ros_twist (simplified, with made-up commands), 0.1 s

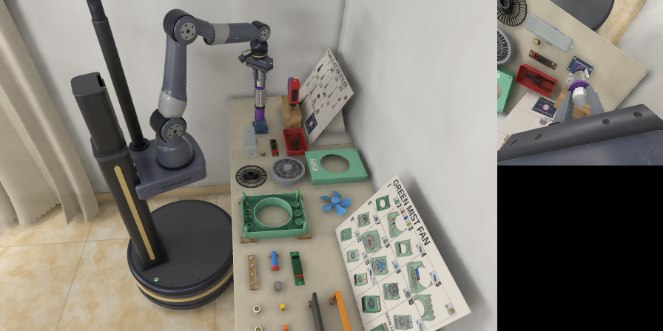R 495 78 1003, 0 0 -100, -43 90 0, 27. Base. Camera -102 -1125 1764, 29 67 -68, 90 -43 -3

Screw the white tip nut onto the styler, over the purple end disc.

twist: {linear: {x: 0.000, y: 0.000, z: 0.000}, angular: {x: 0.00, y: 0.00, z: 0.00}}
gripper: {position: 0.042}
cmd_vel: {linear: {x: 0.000, y: 0.000}, angular: {z: 0.00}}
